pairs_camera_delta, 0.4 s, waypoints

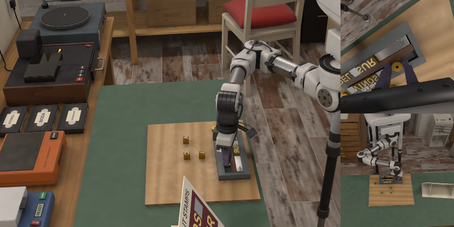R 188 150 1765, 5 83 55, -30 54 -79, 29. Base. Camera 1150, -5 -83 -55

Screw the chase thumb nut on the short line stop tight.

position x=+0 y=+0 z=+0 rotation rx=-3.0 ry=-47.6 rz=-31.7 | base forward=+0 left=+0 turn_left=+0.0
